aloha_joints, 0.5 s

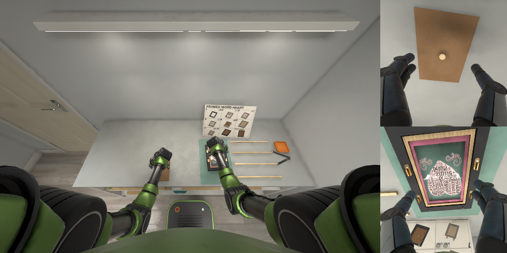R joints -9 6 72 -40 -81 -74, 506 -221 65, 9 2 -100, -5 100 2, 111, tips 0 -65 146, 12 64 147, -12 63 146. L joints -11 -5 82 -39 -89 -72, 405 228 53, 0 0 -100, -5 100 0, 110, tips 0 64 146, 12 -63 147, -12 -63 147. Torso joints 845. Base. Head 0 55. Camera 105 0 1018, 57 0 -82, 0 -100 0
[-0.189, -0.082, 1.433, -0.673, -1.549, -1.249, 0.88, 0.000, 0.064, 0.146, 0.012, -0.063, 0.147, -0.012, -0.063, 0.147, -0.163, 0.111, 1.253, -0.697, -1.414, -1.293, 0.88, 0.000, -0.065, 0.146, 0.012, 0.064, 0.147, -0.012, 0.063, 0.146, 0.845, 0.000, 0.000, 0.000, -0.002, 0.959]

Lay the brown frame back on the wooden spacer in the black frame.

[-0.204, -0.070, 1.365, -0.669, -1.498, -1.220, 0.88, 0.000, 0.064, 0.146, 0.012, -0.063, 0.147, -0.012, -0.063, 0.147, -0.162, 0.111, 1.253, -0.697, -1.414, -1.293, 0.88, 0.000, -0.065, 0.146, 0.012, 0.064, 0.147, -0.012, 0.063, 0.146, 0.845, 0.000, 0.000, 0.000, -0.002, 0.959]
